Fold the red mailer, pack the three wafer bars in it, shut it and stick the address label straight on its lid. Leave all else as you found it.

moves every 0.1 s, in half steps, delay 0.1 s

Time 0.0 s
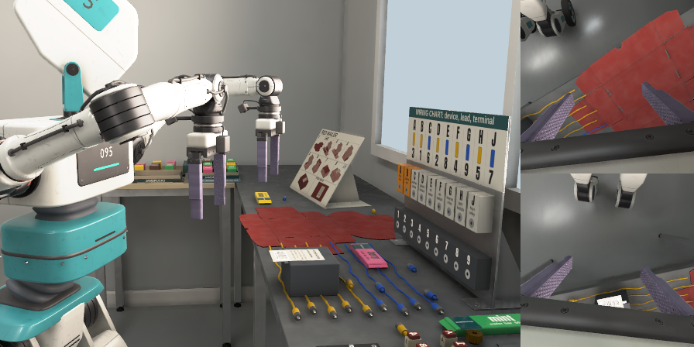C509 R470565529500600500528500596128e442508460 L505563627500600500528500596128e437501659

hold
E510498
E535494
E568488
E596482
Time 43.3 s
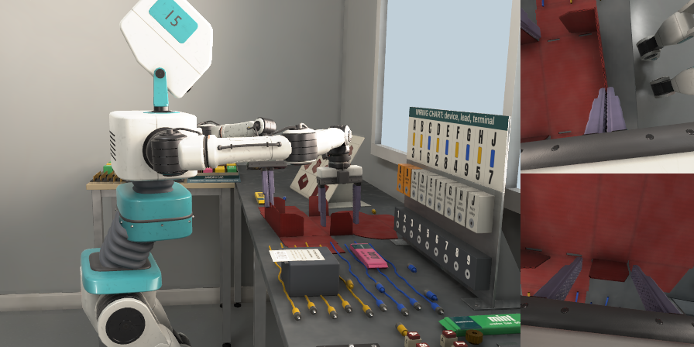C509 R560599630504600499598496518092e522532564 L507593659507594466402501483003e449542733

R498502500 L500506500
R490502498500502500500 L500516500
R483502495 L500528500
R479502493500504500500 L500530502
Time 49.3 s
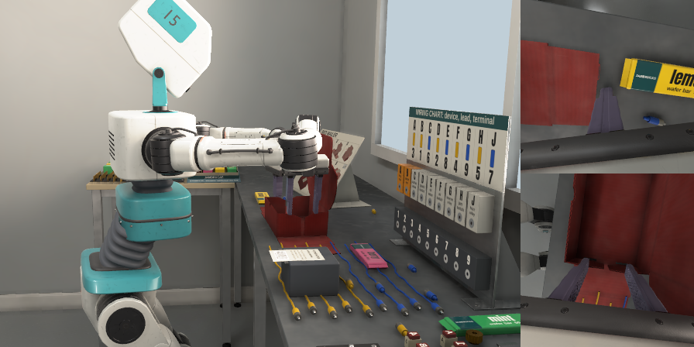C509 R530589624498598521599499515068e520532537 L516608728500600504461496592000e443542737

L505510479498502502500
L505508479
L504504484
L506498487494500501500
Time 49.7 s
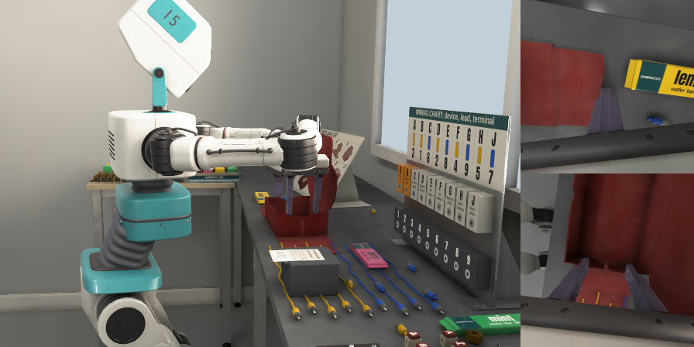C509 R530589624498598520599499515068e520532537 L516608726500600505462495592000e443542736

L506484487480500499500
L506470485466500497500
L507468481458502494500
L507470479457502493500
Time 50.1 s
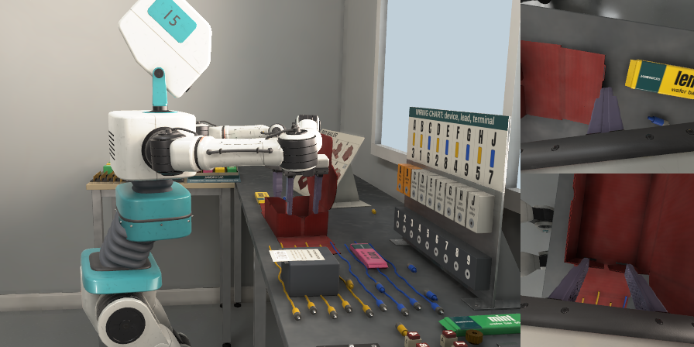C509 R530589624498598520599499515068e520532537 L516604725501599489461510592000e442542737

L508474475456500495500
L509476471456500495500
L509480467456502495500
L509484465458502496500
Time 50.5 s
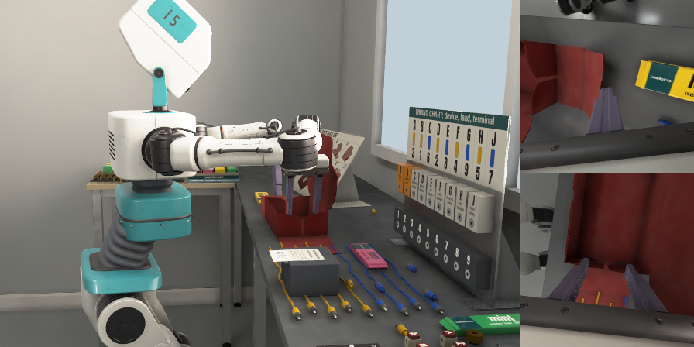C509 R530589624498598520599499515068e520532537 L517597721506591459463540584000e440544738

L510494463468500497500
L508504461478500499500
L509508457480500499500
L509514457482500499500
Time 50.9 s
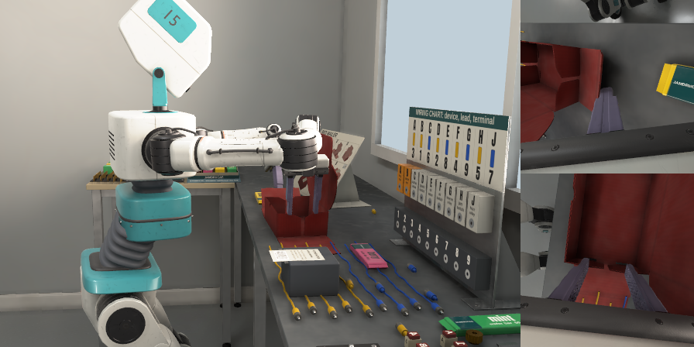C509 R530589624498598521599499515068e520532537 L518596713508580441465558574000e440547738

L509520469490500498500
L507528481498500500500
L507536483510500502500
L506540485516500502500
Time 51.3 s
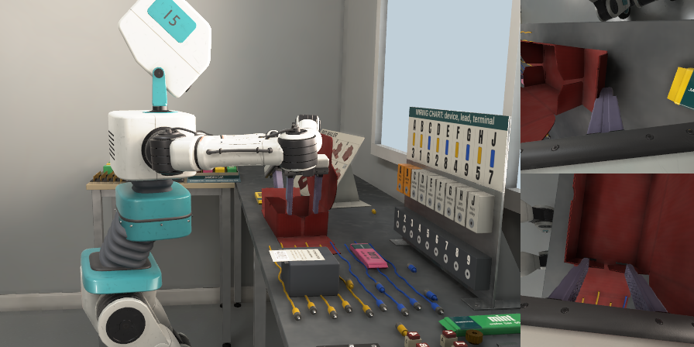C509 R530589624498598520599499515068e520532537 L518600709509578438464561571000e440551737

L506526487510502502500
R502540498 L506520487502502502522
L503486492
L502456490496500499540e493480507
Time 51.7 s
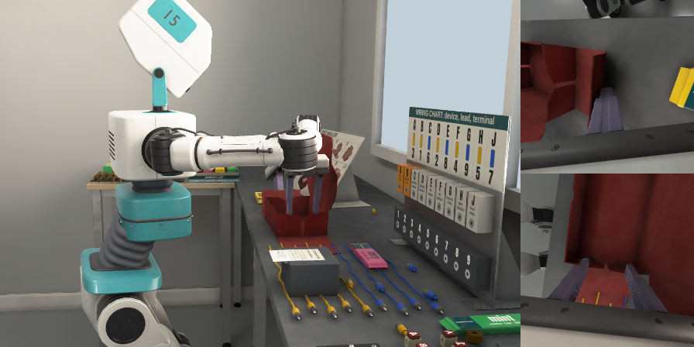C509 R530589624498598520599499515068e520532537 L518603708507582443464555575000e440551737

L500452476490502498540e493482507
L502458460486504496540
L513468441491510491523
L521476430496518485504
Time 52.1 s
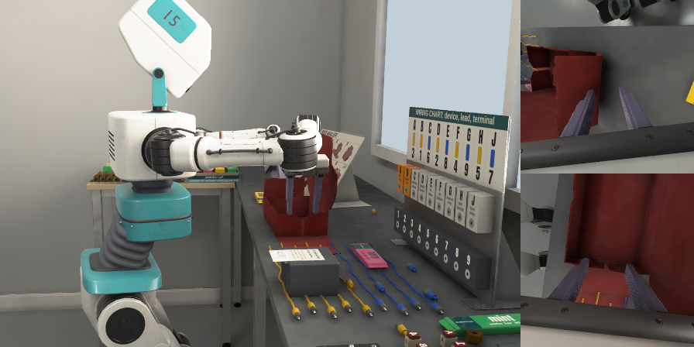C509 R530589624498598520599499515068e520532537 L518593702508578438468561572050e439548738

L522490424498522484500
L522500424504522484492
L519500428518516491500
L515500440529508496477
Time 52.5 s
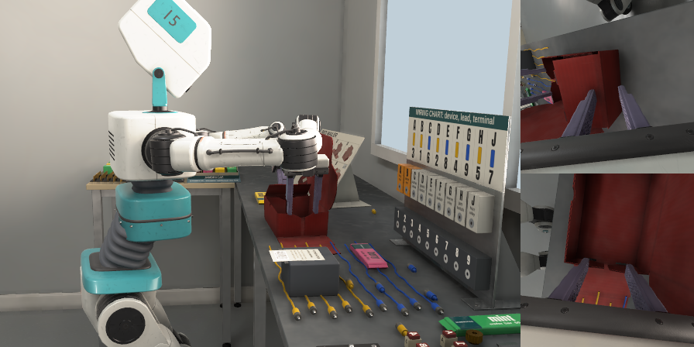C509 R530589624498598520599499515068e520532537 L522589686508578437487563577042e443549736

L510498471522504499500
L506500501
L503500507
hold
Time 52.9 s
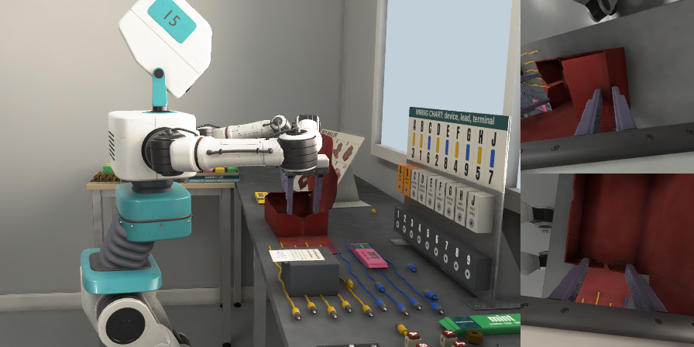C509 R531589624498598520599499515068e520532537 L523587681507585447489553584020e447545734

hold
hold
L506516499502500502500
L509524497506498503500
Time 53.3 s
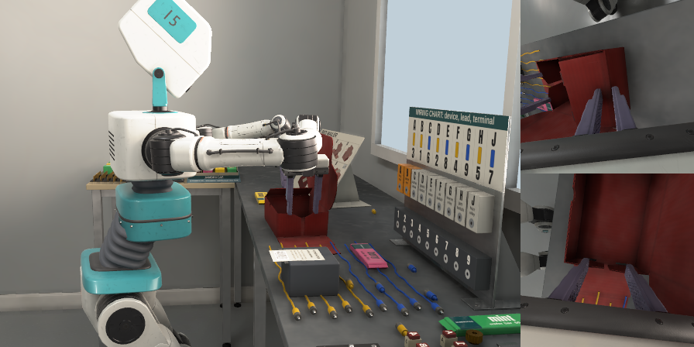C509 R531589624498598521599498515068e520532537 L523587681507585447489553584019e447545734

L509530497512498502500
L508534499518498503500
L508538499524500504500
L509540497528500504507
